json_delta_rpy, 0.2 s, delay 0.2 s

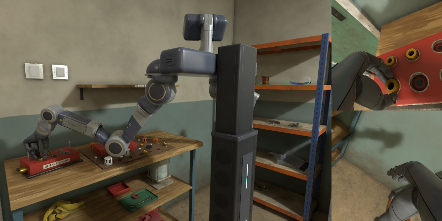R 231 -662 114, 0 0 -100, 100 0 0, 96, tips 15 -12 123, 21 106 124, 4 106 125, -13 107 122, -28 104 102. L 533 557 73, 0 0 -100, -87 -50 0, 27, tips 16 -24 125, 24 -67 126, 6 -66 126, -10 -43 56, -22 -41 51. Base. Camera -487 698 398, 74 -66 -13, -67 -74 0

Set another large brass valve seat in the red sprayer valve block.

{"left": {"position": {"x": -12.7, "y": -41.1, "z": 8.3}, "rotation": {"roll": 0.1, "pitch": -0.1, "yaw": -2.1}, "grip": 0.50, "thumb": {"thumb_x": 0.1, "thumb_y": 1.8, "thumb_z": -0.1}, "index": {"index_x": 0.0, "index_y": -3.2, "index_z": 0.0}, "middle": {"middle_x": 0.0, "middle_y": -3.3, "middle_z": 0.0}, "ring": {"ring_x": 0.0, "ring_y": 1.3, "ring_z": 4.5}, "little": {"little_x": 0.9, "little_y": 0.3, "little_z": 3.4}}}
